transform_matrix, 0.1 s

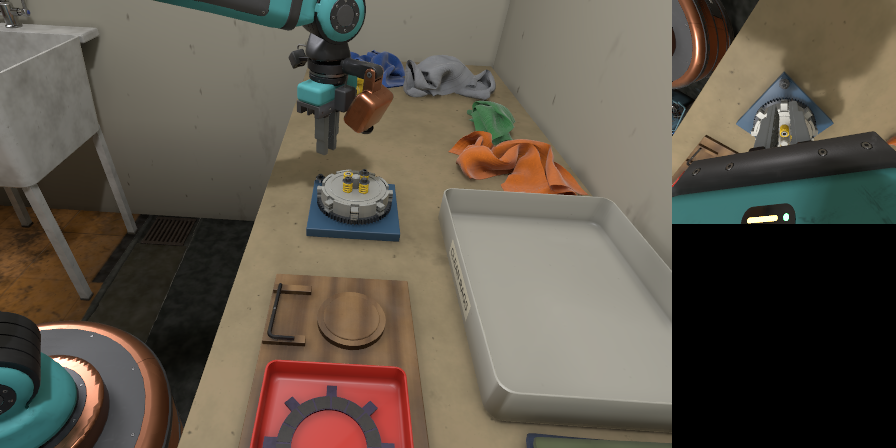R 672 75 109, -1 0 -100, 84 55 0, 16. Camera 421 -573 460, 31 73 -61, 93 -37 4
matrix: -0.545 0.838 -0.006 0.672 0.838 0.545 0.000 0.075 0.003 -0.005 -1.000 0.109; gripper: 0.016

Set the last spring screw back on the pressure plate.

matrix: -0.910 0.414 0.000 0.666 0.414 0.910 0.003 0.089 0.001 0.003 -1.000 0.086
